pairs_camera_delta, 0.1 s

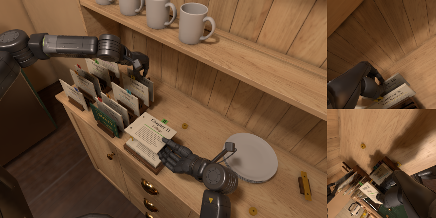R 7 110 686, -75 -58 32, -2 50 86, 1, tips 14 37 124, 20 54 125, 5 52 124, -13 49 122, -27 50 109. L -88 -135 849, 3 60 80, -63 63 -45, 0, tips 15 -40 123, 16 -55 125, 6 -45 63, -10 -42 56, -22 -42 51. Base. Camera 726, 3 -65 -76

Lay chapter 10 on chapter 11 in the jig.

R: position x=-1 y=+1 z=+0 grip=-1 thumb thumb_x=-2 thumb_y=+14 thumb_z=-5 index index_x=+0 index_y=-10 index_z=-4 middle middle_x=+0 middle_y=-3 middle_z=-1 ring ring_x=+0 ring_y=-2 ring_z=-1 little little_x=+0 little_y=+0 little_z=+0 | L: position x=+0 y=+0 z=+0 thumb thumb_x=+1 thumb_y=-11 thumb_z=-4 index index_x=+2 index_y=+11 index_z=-4 middle middle_x=+0 middle_y=+0 middle_z=+0 ring ring_x=-1 ring_y=-1 ring_z=-1 little little_x=+1 little_y=+1 little_z=+0 | base forward=+0 left=+0 turn_left=+0.0
